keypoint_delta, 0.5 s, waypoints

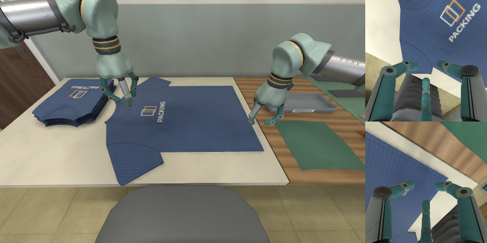R 291 374 387, 0 100 0, -1 0 -100, 49, tips 0 -36 146, 26 15 146, -26 15 146. L -187 275 380, 0 100 0, 45 0 89, 42, tips 0 34 145, 23 -13 145, -23 -13 145. Base. Head 0 45. Camera 1284, 0 71 71, 100 0 0

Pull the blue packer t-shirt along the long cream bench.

R499540520499499505500499496t500502500i503503501m497503501 L389640524473499519527499483t500500501i507495502m493496502 B500500500 E499500
